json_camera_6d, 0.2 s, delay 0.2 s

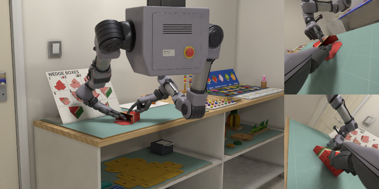R -9 115 2046, -29 94 16, -96 -29 -3, 0, tips 33 78 95, 27 115 120, 5 40 64, -11 37 59, -27 36 54. L -184 168 2050, 15 98 10, -99 15 -8, 28, tips 56 -104 74, 30 -143 97, 5 -151 103, -20 -145 98, -44 -122 85. Base. Camera 1297, 0 -99 -17
{"right": {"position": [-0.009, 0.115, 2.046], "rotation": [-0.015, 0.165, -0.986, -0.957, -0.288, -0.034], "gripper": 0.000, "thumb": [0.033, 0.078, 0.095], "index": [0.027, 0.115, 0.120], "middle": [0.005, 0.040, 0.064], "ring": [-0.011, 0.037, 0.059], "little": [-0.027, 0.036, 0.054]}, "left": {"position": [-0.184, 0.168, 2.050], "rotation": [0.091, 0.091, -0.992, -0.985, 0.154, -0.076], "gripper": 0.028, "thumb": [0.056, -0.104, 0.074], "index": [0.030, -0.143, 0.097], "middle": [0.005, -0.151, 0.103], "ring": [-0.020, -0.145, 0.098], "little": [-0.044, -0.122, 0.085]}, "base": [0.000, 0.000, 0.000]}

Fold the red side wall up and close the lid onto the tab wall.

{"right": {"position": [-0.010, 0.121, 2.046], "rotation": [-0.021, 0.164, -0.986, -0.965, -0.262, -0.023], "gripper": 0.000, "thumb": [0.033, 0.078, 0.095], "index": [0.026, 0.105, 0.123], "middle": [0.005, 0.040, 0.065], "ring": [-0.011, 0.037, 0.059], "little": [-0.027, 0.036, 0.054]}, "left": {"position": [-0.197, 0.168, 2.045], "rotation": [0.160, 0.151, -0.975, -0.973, 0.188, -0.131], "gripper": 0.028, "thumb": [0.056, -0.104, 0.074], "index": [0.031, -0.143, 0.097], "middle": [0.005, -0.153, 0.102], "ring": [-0.020, -0.144, 0.098], "little": [-0.044, -0.122, 0.086]}, "base": [0.000, 0.000, 0.000]}
